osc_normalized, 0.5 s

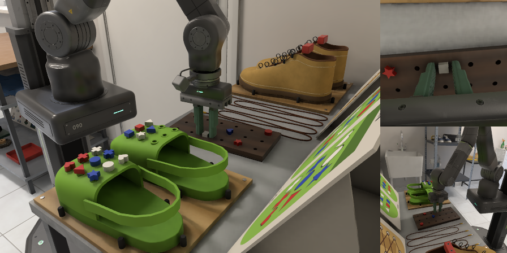R 469 118 20, 0 0 -100, -97 -23 0, 25. Camera 926 -365 365, -65 61 -45, 70 72 -4

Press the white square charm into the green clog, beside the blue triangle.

[-0.001, 0.001, 0.004, -0.002, 0.003, 0.000, 1.00]
